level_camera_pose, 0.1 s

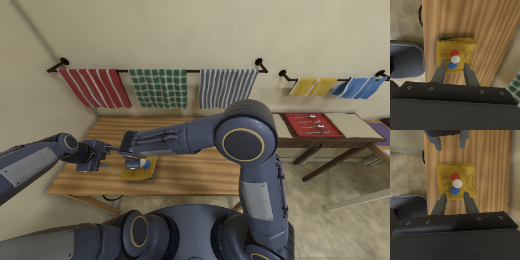R -268 513 285, -39 87 29, -6 -34 94, 39. L -386 514 278, -1 94 34, -6 -35 94, 39. Base. Head 0 49. Camera 1597, 0 75 66, 100 0 0
R433628321461587529494466594039 L404628319499594534494465594039 B500500500 E500500

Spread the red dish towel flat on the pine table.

R434628321460587530494466594039 L404628319498594535495465594039 B500517500 E499500
